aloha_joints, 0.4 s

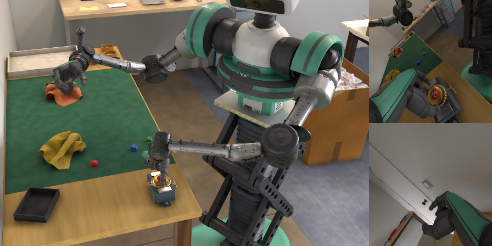R joints 11 44 17 103 -78 49 -144, 532 -306 381, 28 96 -10, 96 -27 6, 24, tips 15 20 124, 15 74 125, 6 44 75, -10 40 66, -21 39 59. L joints 66 13 -83 76 100 -69 -70, 383 -98 72, -2 0 -100, 57 82 -1, 37, tips 15 -11 125, 15 -82 125, 6 -44 74, -10 -40 66, -21 -39 59. Torso joints 320. Base. Camera 1186 705 983, -64 -56 -53, -67 74 2
[1.148, 0.223, -1.446, 1.327, 1.738, -1.209, -1.228, 0.39, 0.015, -0.011, 0.125, 0.015, -0.082, 0.125, 0.006, -0.044, 0.074, -0.010, -0.040, 0.066, -0.021, -0.039, 0.059, 0.187, 0.763, 0.291, 1.799, -1.356, 0.860, -2.515, 0.25, 0.015, 0.020, 0.124, 0.015, 0.074, 0.125, 0.006, 0.044, 0.075, -0.010, 0.040, 0.066, -0.021, 0.039, 0.059, 0.320, 0.000, 0.000, 0.000]

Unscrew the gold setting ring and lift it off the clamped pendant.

[1.210, -0.090, -1.490, 0.876, 1.794, -1.649, -1.975, 0.39, 0.015, -0.010, 0.125, 0.015, -0.083, 0.125, 0.006, -0.043, 0.074, -0.010, -0.040, 0.066, -0.021, -0.039, 0.059, 0.187, 0.762, 0.291, 1.800, -1.356, 0.860, -2.515, 0.24, 0.015, 0.021, 0.125, 0.015, 0.074, 0.125, 0.006, 0.044, 0.075, -0.010, 0.040, 0.066, -0.021, 0.039, 0.059, 0.320, 0.000, 0.000, 0.000]
